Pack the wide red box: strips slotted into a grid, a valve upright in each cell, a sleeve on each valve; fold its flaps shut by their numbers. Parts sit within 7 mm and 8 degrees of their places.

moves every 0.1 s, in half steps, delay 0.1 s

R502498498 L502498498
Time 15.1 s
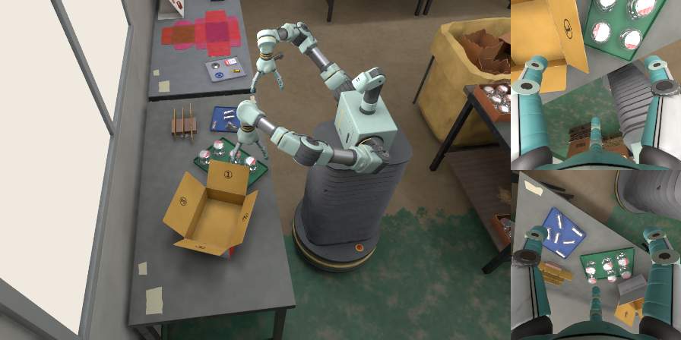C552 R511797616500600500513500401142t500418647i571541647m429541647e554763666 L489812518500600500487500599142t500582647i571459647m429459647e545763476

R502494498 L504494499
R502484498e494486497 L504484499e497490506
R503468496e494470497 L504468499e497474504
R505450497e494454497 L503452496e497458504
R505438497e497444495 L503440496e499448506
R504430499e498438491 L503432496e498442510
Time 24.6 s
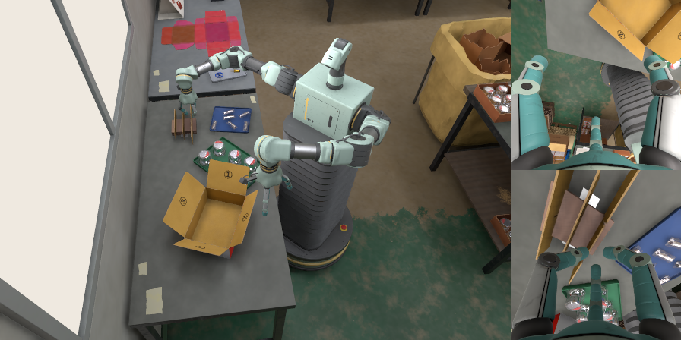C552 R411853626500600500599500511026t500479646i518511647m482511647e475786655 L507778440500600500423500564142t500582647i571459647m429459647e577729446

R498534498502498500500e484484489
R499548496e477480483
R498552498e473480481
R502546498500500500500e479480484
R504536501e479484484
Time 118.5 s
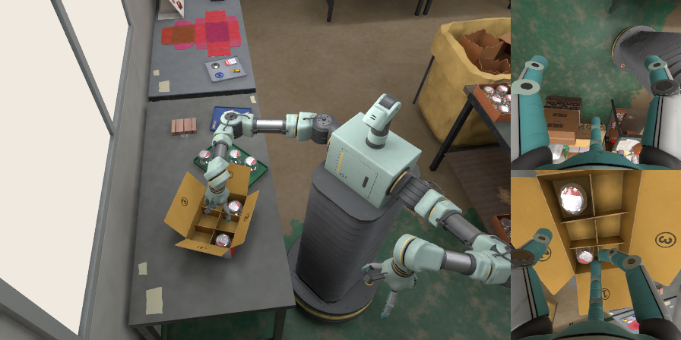C552 R457827462492599509438488577050t500424646i510506647m490506646e474774526 L593777352500600500434500575142t500582647i571459647m429459647e661736351

R531462636
R532474639
R534482639
R538490638
R540494638
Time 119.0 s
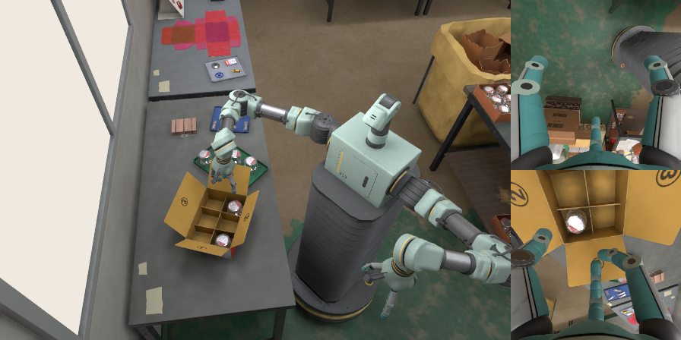C552 R463819491491599510438487578050t500424646i510506647m490506646e482770553 L593777352500600500434500575142t500582647i571459647m429459647e661736351

R541498636
R543502637
R547510633
R549518634502502500500
R550528630
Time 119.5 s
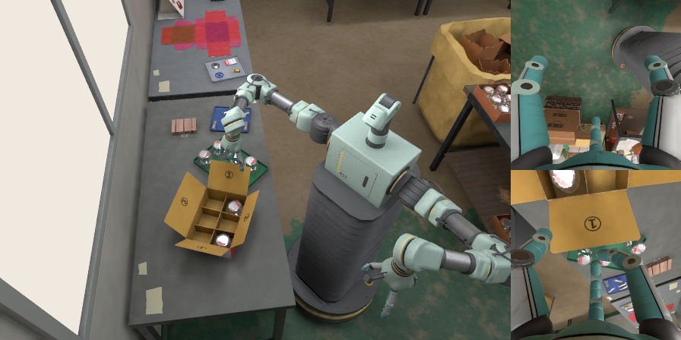C552 R471819520491599510438487578050t500424646i510506647m490506646e501770579 L593777352500600500434500575142t500582647i571459647m429459647e661736351

R551538626
R550554618500502498500e621504570
R548570609e613510557
R543590594e598520541 Le496502499
R536604576e578524527
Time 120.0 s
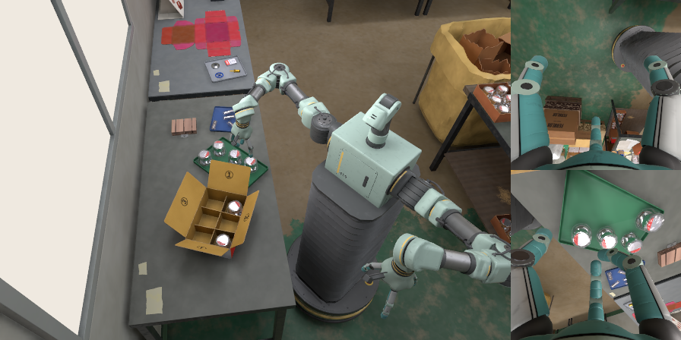C552 R481829546492599510439487578050t500424646i510506647m490506646e527770597 L593777352500600500434500575142t500582647i571459647m429459647e661737351

R527606552e546522515
R516598532e521522506
R509574516e504516501
R505550507e498512500
Re498508500
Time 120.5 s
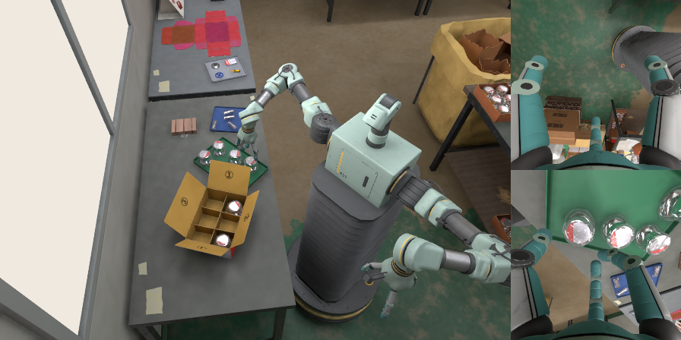C552 R486850557492599511440487579050t500424646i510506647m490506646e537775601 L593777352500600500434500575142t500582647i571459647m429459647e661737351

R504510501
hold
hold
hold
hold
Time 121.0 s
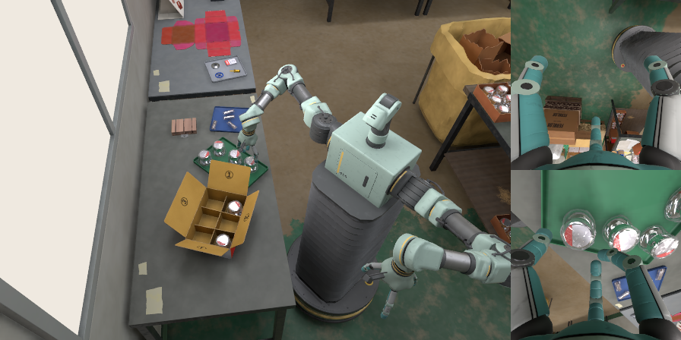C552 R486854558492599511440487579050t500424646i510506647m490506646e537776601 L593777352500600500434500575142t500582647i571459647m429459647e661736351

hold
hold
R500496498
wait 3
R502506500
R502516502
R499534504
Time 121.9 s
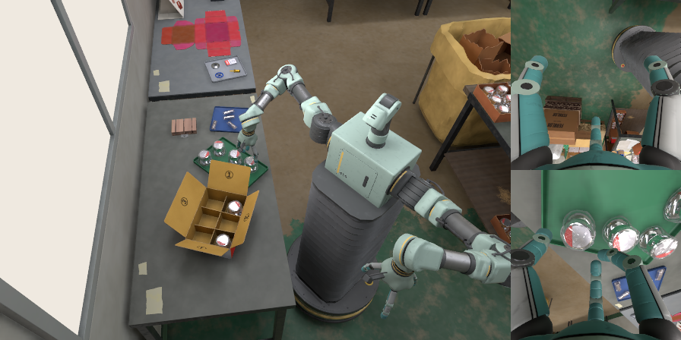C552 R486854557492599511440487579050t500424646i510506647m490506646e537776601 L593777352500600500434500575142t500582647i571459647m429459647e661736351

R495546505
R497550504
R500544502e485516493
R505532497e493516497
R507522495500500502500
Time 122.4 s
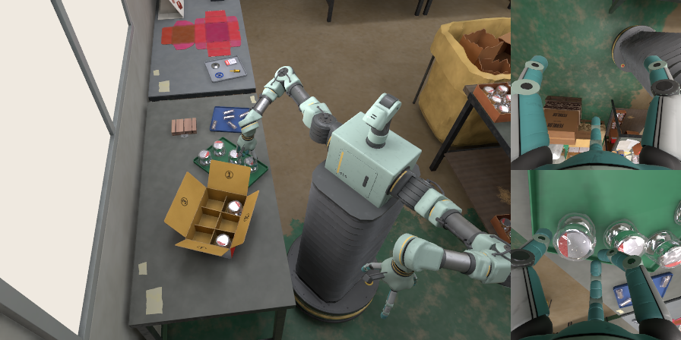C552 R485863558492599511440487579050t500424646i510506647m490506646e534778599 L593777352500600500434500575142t500582647i571459647m429459647e661736351

hold
R505504497
hold
hold
hold
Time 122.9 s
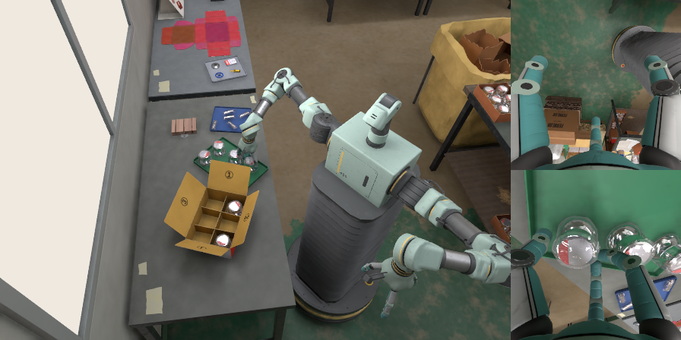C552 R486866557491599511440486579050t500424646i510506647m490506646e534780599 L593777352500600500434500575142t500582647i571459647m429459647e661736351

Rt500512501i498499500m502499501
R502496500t500515501
Rt500513500m501499500
Rt500513499m501498499
Rt500517498i498497499m502495498
Rt500518498i497494498m503492497
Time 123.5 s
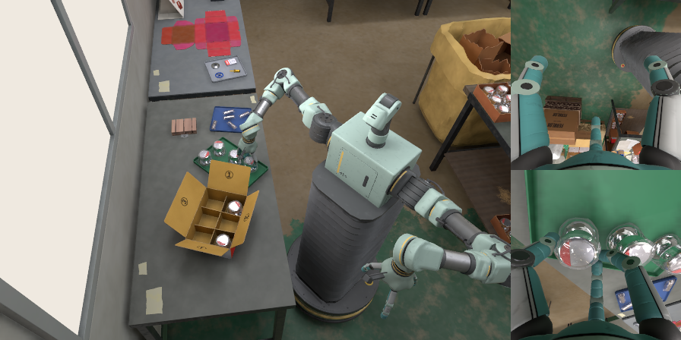C552 R486866557491599511440486579043t500436646i509507647m490508648e534780599 L593777352500600500434500575142t500582647i571459647m429459647e661736351

Rt500518500i497491497m504487495
Rt500517501i496488495m505483493
Rt500516503i496486494m507482492
hold
hold
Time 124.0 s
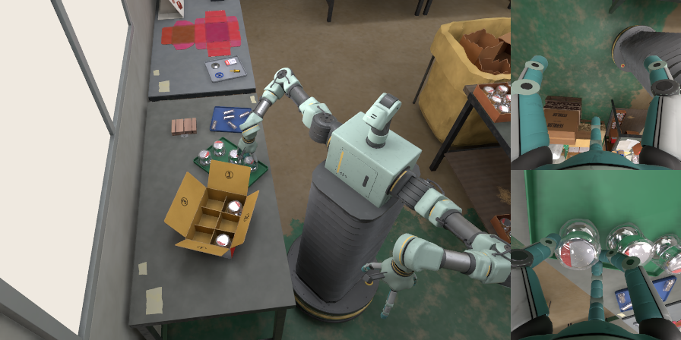C552 R486866557491599510440486579041t500437646i509506647m490507647e534780599 L593777352500600500434500575142t500582647i571459647m429459647e661736351

hold
hold
R502490500
R502476500
R502452500
R500424498e515482507
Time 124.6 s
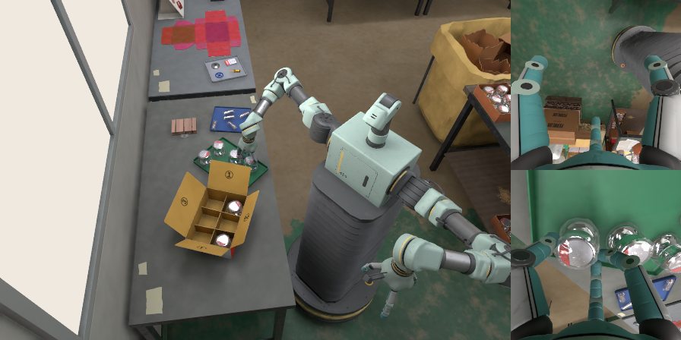C552 R486864557492599510440487579041t500435647i509504646m491505647e534779599 L593777352500600500434500575142t500582647i571459647m429459647e661736351

R499396494e513472507
R498374487e506468503
R494364480e490464498
R489362471e477470493
R484366456e456472485 Le498498500
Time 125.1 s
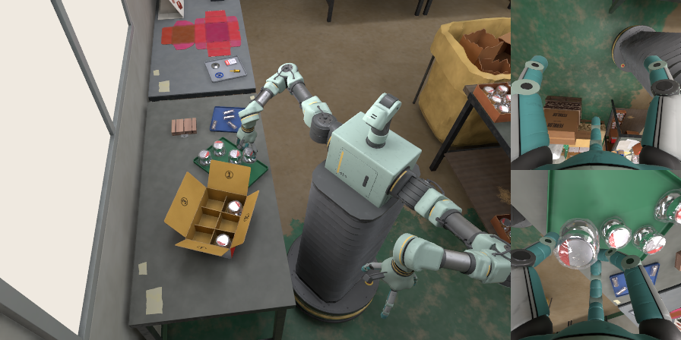C552 R485844555491599511440486579041t500435647i509504646m491505646e536773601 L593777352500600500434500575142t500582647i571459647m429459647e661736351

R478370445e436472473
R473384428e410480460
R466398412
R461416395
R460436382
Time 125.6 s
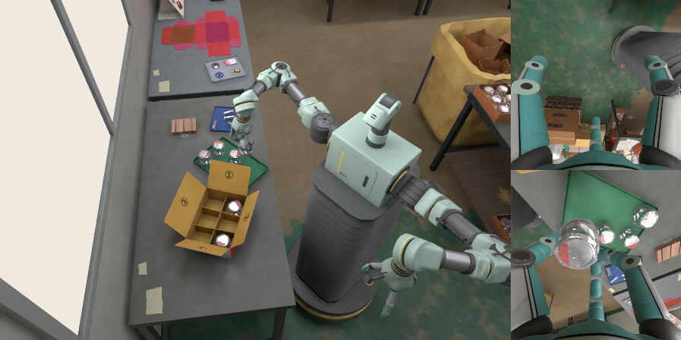C552 R480818543491599511439486578041t500435647i509504646m491505646e523769595 L593777352500600500434500575142t500582647i571459647m429459647e661736351

R459456374
R460474368
R463486366
R465496365
R469506364e410504379 Le496500499
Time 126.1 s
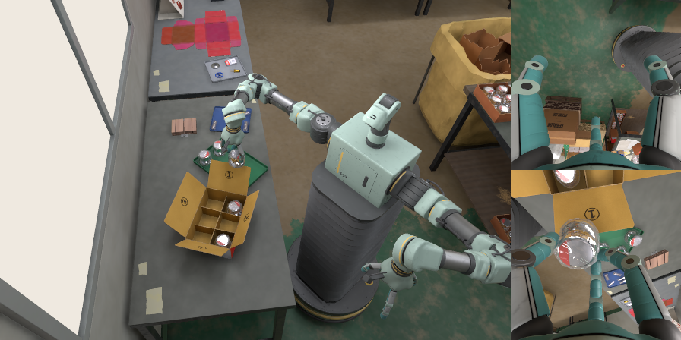C552 R471809516492599511440486578041t500435647i510504646m491505646e496769575 L593777352500600500434500575142t500582647i571459647m429459647e661736351

R471516364e424494377
R475528369500498502500e437490384
R476542373e446504390
R480562382e456520392
R484582393
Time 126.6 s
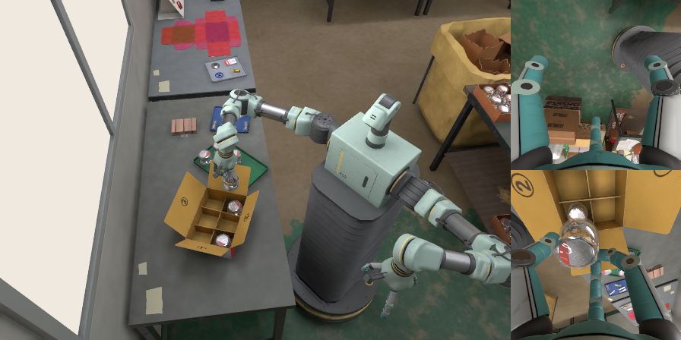C552 R464814488491599511439486578041t500435647i510504646m491505646e481770549 L593777352500600500434500575142t500582647i571459647m429459647e661736351

R490600415
R493612433
R496610458
R499600475
R502574490
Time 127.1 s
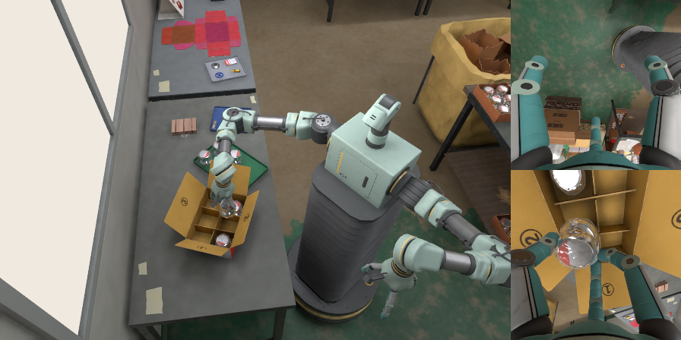C552 R461835469491599511439486578041t500435647i510504646m491505646e476780533 L593777352500600500434500575142t500582647i571459647m429459647e661736351

R503550496498498500500
R502524500
hold
hold
hold
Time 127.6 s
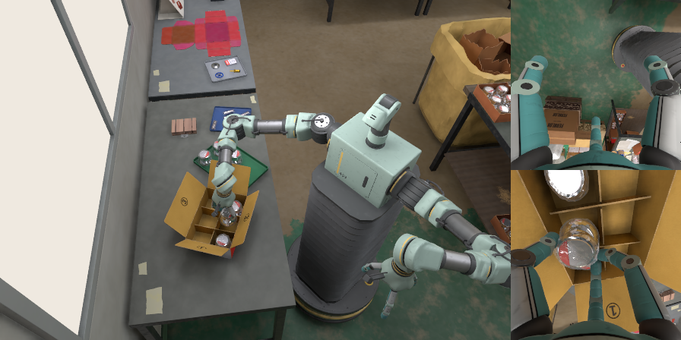C552 R461846468491599511439486578041t500435647i510504646m491505646e476786532 L593777352500600500434500575142t500582647i571459647m429459647e661736351

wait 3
R501496504
hold
R502496502
hold
hold
R502502502
R502512502
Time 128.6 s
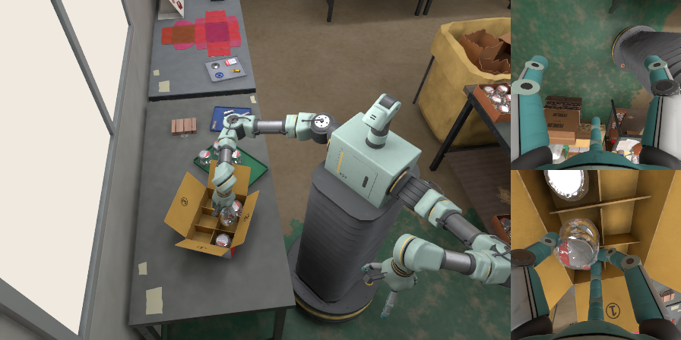C552 R461846468491599510438486578041t500435647i510504646m491505646e476786532 L593777352500600500434500575142t500582647i571459647m429459647e661736351

R501528504
R501542504498502500500
R504556503
R504562503
R504562501e508542491
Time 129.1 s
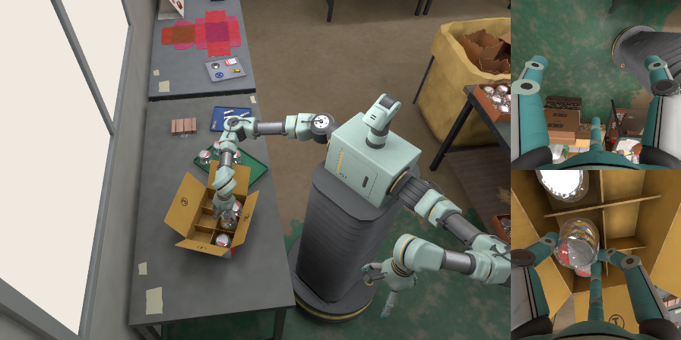C552 R461854468492599510439487578041t500435647i510504646m491505646e477790532 L593777352500600500434500575142t500582647i571459647m429459647e661736351

R502556502
R502544500
R502528502
R502514500
hold
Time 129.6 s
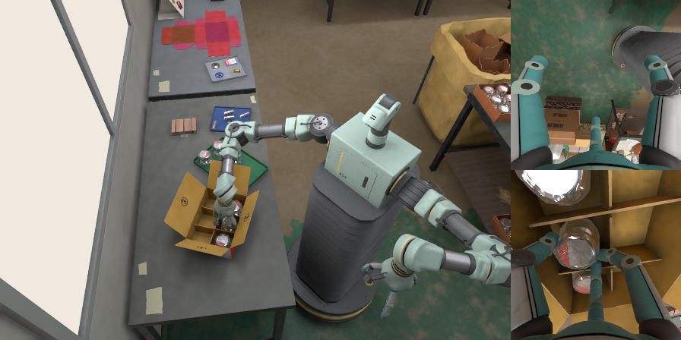C552 R461864468492599510439487578041t500435647i510504646m491505646e479796532 L593777352500600500434500575142t500582647i571459647m429459647e661737351

hold
hold
Rt500494500i502501500m498501500
Rt500492500i504502500m497502501
Rt500491499i505503500m496502500
Rt500491499i503502500m497501500
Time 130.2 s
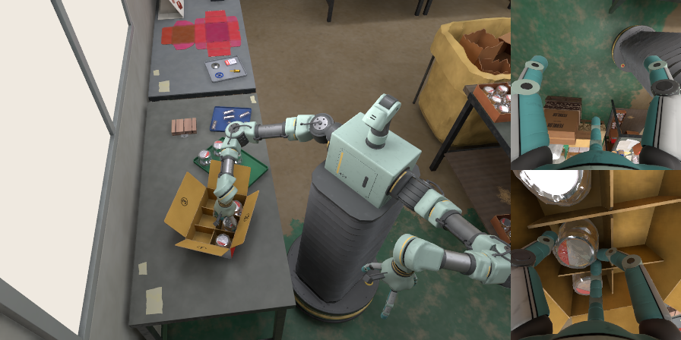C552 R462865468492599510439487578046t500430647i511504646m490506647e479797531 L593777352500600500434500575142t500582647i571459647m429459647e661737351

R502498502t500494499i499500500m500499500
Rt500499500i497500500m502499500
Rt500502501
Rt500503501
hold
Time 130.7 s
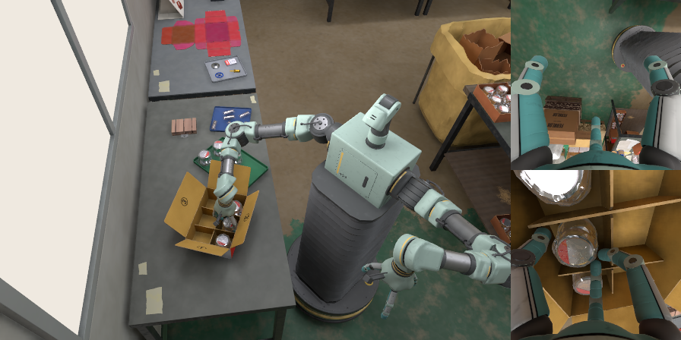C552 R462865468492599510439487578051t500423647i511506646m490506647e479797532 L593777352500600500434500575142t500582647i571459647m429459647e661737351

Rt500501500
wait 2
R502488502
R502476502
R500458502
R502442502
R501416504500504500500
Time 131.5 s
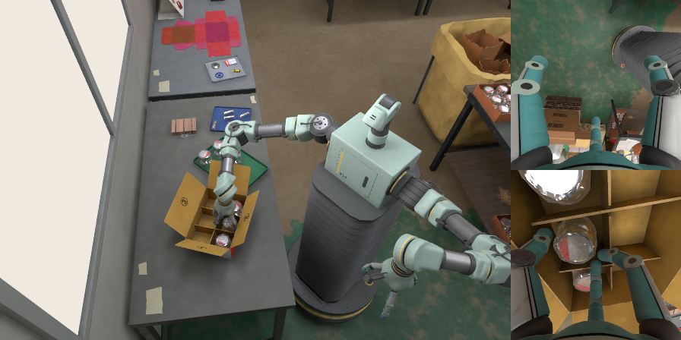C552 R462862468492599510439487578050t500424647i511506646m490506647e478795532 L593777352500600500434500575142t500582647i571459647m429459647e661737351

R504396509500510500500
R505382525498522500500
R508382544498534500500
R512392565496542499500
R514406584496546497500
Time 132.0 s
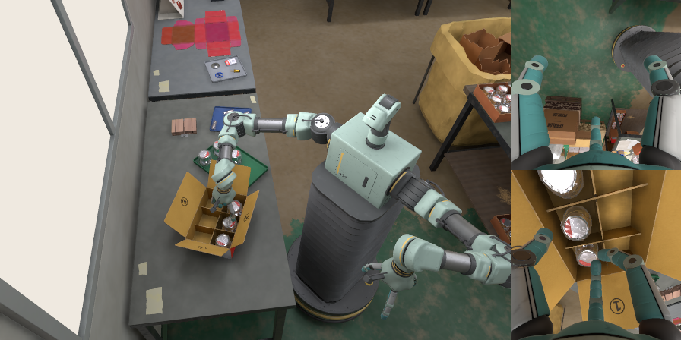C552 R462842472492599510448488584050t500424647i511506646m490506647e477784536 L593777352500600500434500575142t500582647i571459647m429459647e661737351

R517422599496546497500
R517436609498546498500
R518450616498546498500
R520460618500548498500
R521470620500548498500
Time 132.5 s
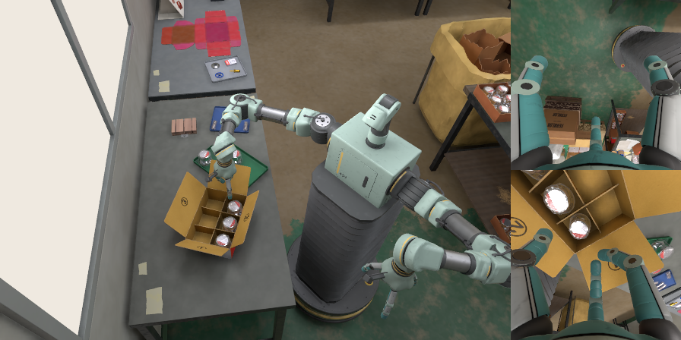C552 R465825492497600509478490597050t500424647i511506646m490506647e483776555 L593777352500600500434500575142t500582647i571459647m429459647e661737351

R523476623500546498500
R521482624500546498500
R520488626500546498500
R523494625500548498500
R523498625500546498500
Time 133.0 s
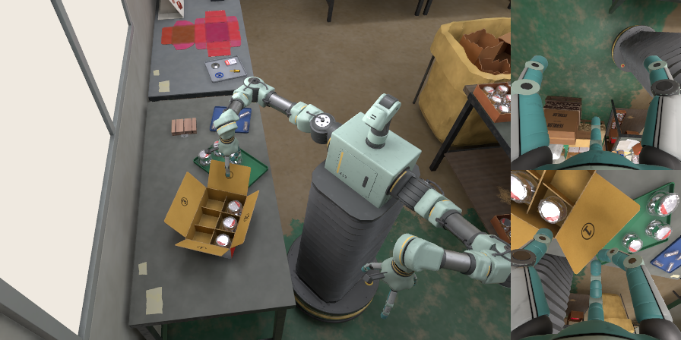C552 R469821518501600509513491599050t500424647i511506646m490506647e498771576 L593777352500600500434500575142t500582647i571459647m429459647e661737351

R523504625502546498500
R521512624502546498500
R519524622502548498500
R520536618502548498500
R519552610504546499500
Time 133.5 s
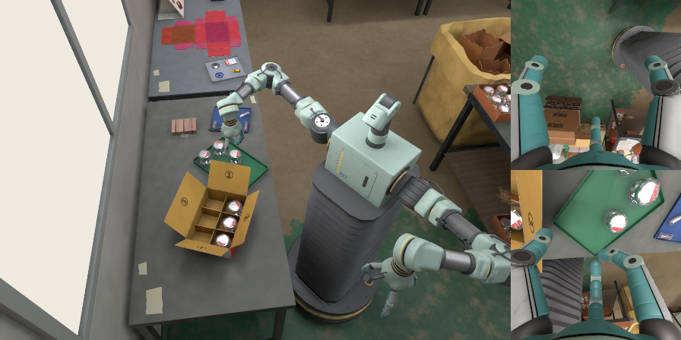C552 R473823544506599509545490589050t500424647i511506646m490506647e517765591 L593777352500600500434500575142t500582647i571459647m429459647e661737351

R519566600504546499500
R516584585504544499500e539514520
R513598568504542499500e522526512
R509600547504534501500
R506592530502522500500
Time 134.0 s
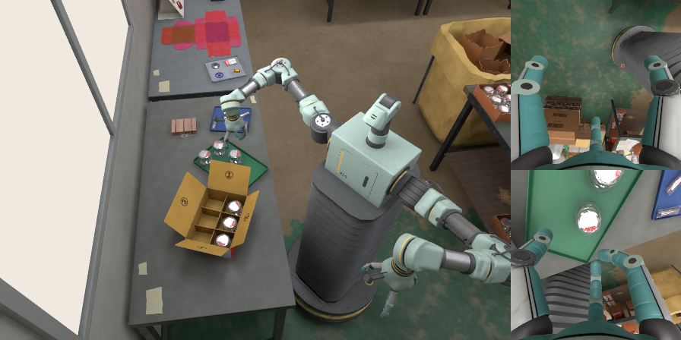C552 R476838564510599508572487568050t500424647i511506646m490506647e528765597 L593777352500600500434500575142t500582647i571459647m429459647e661737351

R504568513502512500500
R503546505
R504522501
R504508501
hold
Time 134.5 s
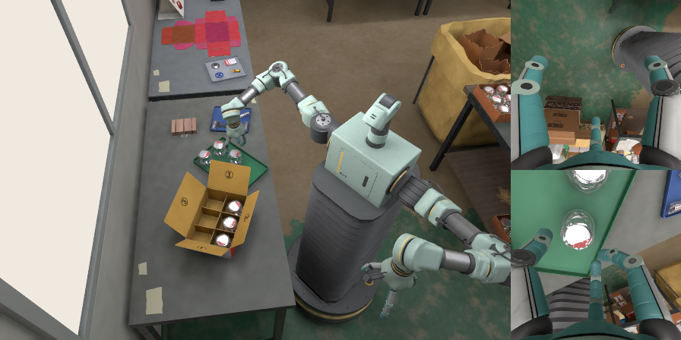C552 R476853568512599509579486560050t500424647i511506646m490506647e526769597 L593777352500600500434500575142t500582647i571459647m429459647e661736351

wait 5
R502498498
hold
hold
hold
R504504501
R504516501
R506534501
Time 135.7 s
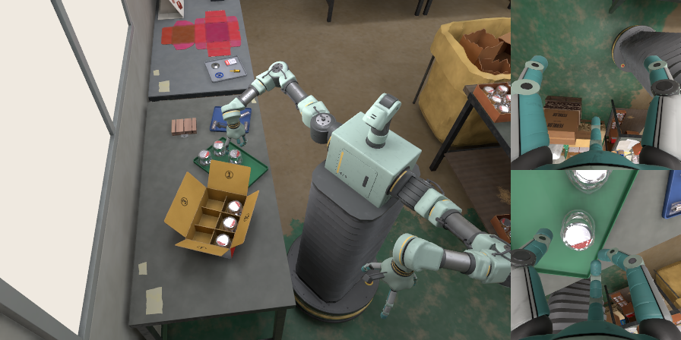C552 R476853568511599509579486560050t500424647i511506646m490506647e526769597 L593777352500600500434500575142t500582647i571459647m429459647e661736351

R506546501e489516496
R506550501
R504544501
R500532498
R496522497
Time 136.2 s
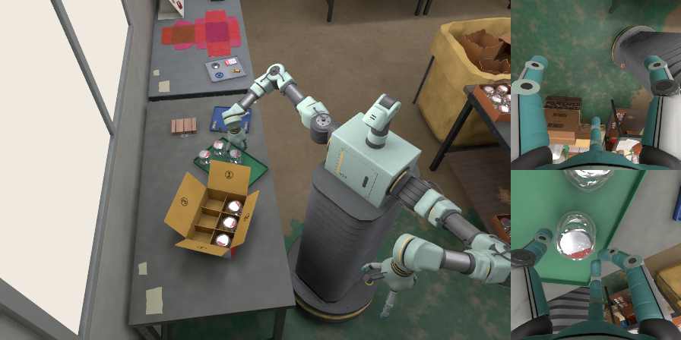C552 R477863568511599509579486560050t500424647i511506646m490506647e524772595 L593777352500600500434500575142t500582647i571459647m429459647e661737351

hold
hold
R500498498
hold
hold
Rt500513500i498499500m502499500
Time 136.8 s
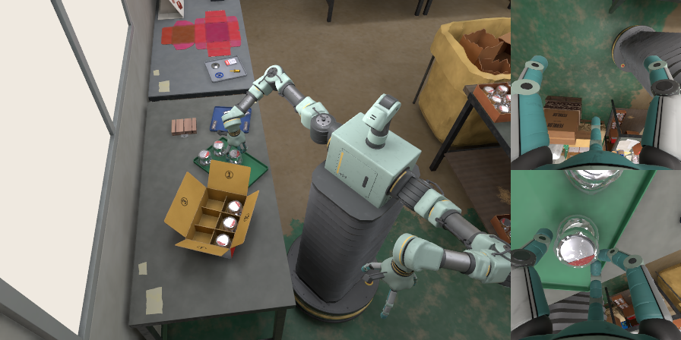C552 R476866568511599509579486560050t500424647i511506646m490506647e522772594 L593777352500600500434500575142t500582647i571459647m429459647e661737351

hold
Rt500512500
Rt500515499i497498500m501498500
Rt500519498i496495500m502496499
Rt500520498i495492499m503494498
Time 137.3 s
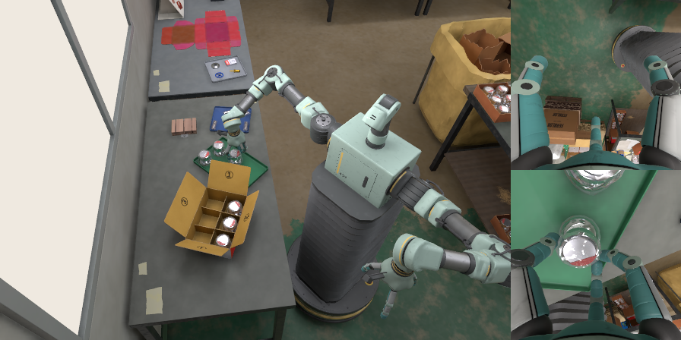C552 R476866568511599509579486560043t500437646i510509648m490508648e522772594 L593777352500600500434500575142t500582647i571459647m429459647e661737351

Rt500519499i494488496m504490496
Rt500519502i493483493m505486494
Rt500516504i495482493m505483493
hold
hold
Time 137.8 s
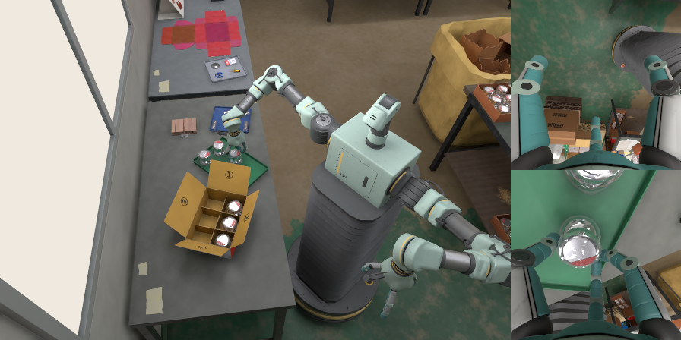C552 R476866568511599508579486560042t500436647i509506648m490506647e522772594 L593777352500600500434500575142t500582647i571459647m429459647e661737351

R502500500
hold
hold
R502490500
R502476500
R502450498
